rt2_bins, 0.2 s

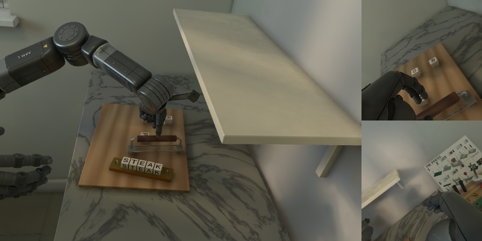R 371 -137 348, 52 78 -35, 83 -56 -2, 96, tips 15 -12 123, 21 106 124, 4 106 125, -13 107 122, -28 104 102. L 594 249 118, 8 1 -100, 13 -99 0, 28, tips 15 -27 124, 24 -70 125, 6 -69 125, -10 -40 65, -21 -39 59. Base. Camera 578 -512 691, 9 82 -57, 99 -2 13

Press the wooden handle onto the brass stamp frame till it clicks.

0 128 128 128 128 128 128 0 128 128 128 128 128 128 128 128 128 128 128 128 128 128 128 129 132 126 128 129 130 175 128 135 130 128 125 129 129 125 129 128 128 130 128 128 130 128 128 128
